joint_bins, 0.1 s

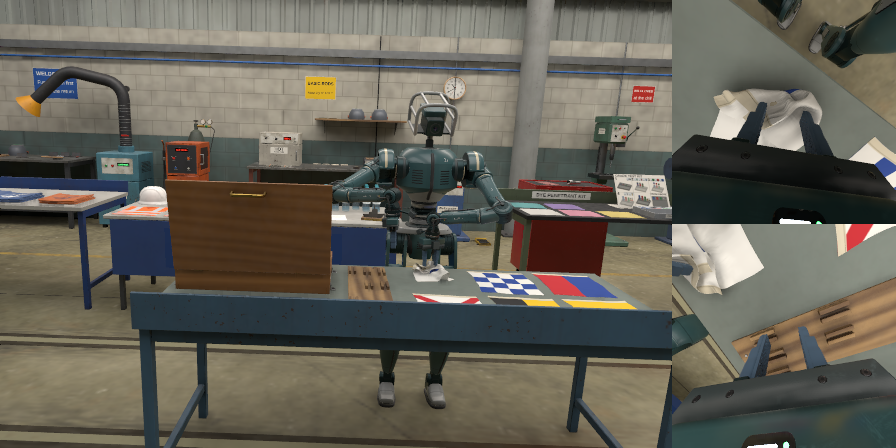R joints 59 49 -67 111 73 -91 -23, 420 -193 156, 0 8 -100, 98 -17 -1, 41. L joints 60 15 -104 112 54 -82 -58, 264 -2 33, 0 0 -100, -34 94 -1, 48. Torso joints 483. Base. Camera 2496 -443 663, -98 0 -20, -1 100 3

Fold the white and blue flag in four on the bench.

128 128 128 128 128 128 129 94 128 128 129 129 129 127 130 110 128 128 128 128
